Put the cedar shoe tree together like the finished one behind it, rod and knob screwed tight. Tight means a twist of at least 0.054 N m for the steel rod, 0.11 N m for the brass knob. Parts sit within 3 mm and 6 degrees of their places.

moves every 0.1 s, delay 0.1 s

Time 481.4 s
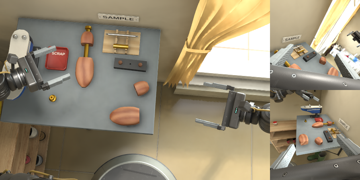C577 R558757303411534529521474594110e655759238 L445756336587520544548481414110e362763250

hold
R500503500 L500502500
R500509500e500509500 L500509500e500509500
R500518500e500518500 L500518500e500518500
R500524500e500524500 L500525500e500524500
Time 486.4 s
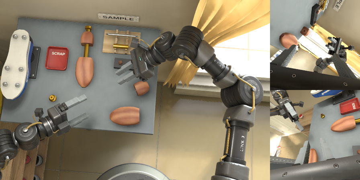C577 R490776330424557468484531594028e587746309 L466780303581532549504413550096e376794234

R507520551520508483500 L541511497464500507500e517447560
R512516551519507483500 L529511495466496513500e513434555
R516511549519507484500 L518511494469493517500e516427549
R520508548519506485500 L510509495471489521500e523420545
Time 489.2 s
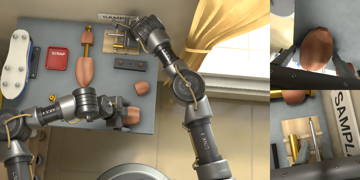C577 R492812383463589527507474596028e546741310 L499815300543590501498500600096e411749281

R500500499500500500472 L500500500500500500460
L500500500500500500460
R500500500 L500500499500500500460
L500500499500500500460
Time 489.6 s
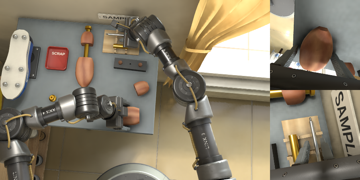C577 R492812383463589527507474596022e546741310 L499815300543590501498500600080e411749281

L500500500500500500490
L500500500500500500490
L500500500500500500490
hold
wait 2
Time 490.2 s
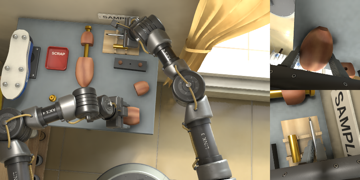C577 R492812383463589527507474596009e546741310 L499815300543590501498500600070e411749281

hold
R500496500 L500496500
R500493500 L500490500
R500485500 L500481500
R500479499 L500475500501500500500
R501470497502498501500 L499472505504499499500
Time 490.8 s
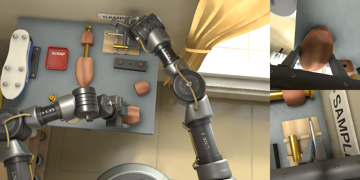C577 R492810383463589526507474596009e546740310 L499811300543590501498500600070e411746281

R501465495505496501500 L497475510509499498500
R500457492508494502500 L494482519517499497500
R500451489511492502500 L492490527523498496500
R500446487513490503500 L490493532528497494500
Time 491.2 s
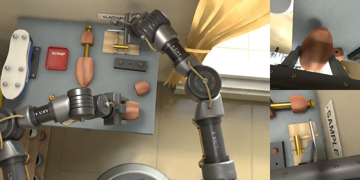C577 R492796381460586530503468595009e557732312 L498801304545588513497487599070e408741281

R499445485514489504500 L489494534530497493500e471518487
R501449483515489504500 L489493535531497494500e472525485
R505457481515489503500 L489491536531496495500e474534483
R513471477516490502500 L488486539531495496500e477538481
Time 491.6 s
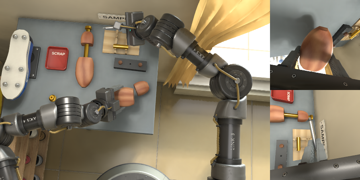C577 R492773375451577541492449586009e576724311 L493798318550571549491448585070e397748276

R520489471517491502500 L487481541531494497500e480543479
R526501467517491502500 L486476544532493498500e486541480
R530510465517491501500 L486475543531492498500e495544481
R530514465516491501500 L484475542530491499500e505547484
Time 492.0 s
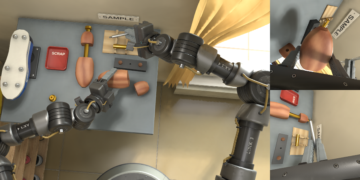C577 R500766364443564551483430569009e597726306 L488791335548542578483418554070e390763268

R528513467515492501500 L484476539528492499500e512540489
R522511474512494501500 L487481531523493499500e514526496
R514507483508496501500 L491487520516495499500e512514500
R506504491504497500500 L496493509508497500500e508508500
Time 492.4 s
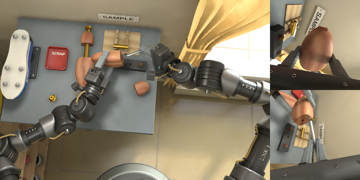C577 R511771351436551557478416550009e617735297 L482782351539509592478404519070e393777264

L498497503503499500500e503503500
hold
hold
R500500501500502499500
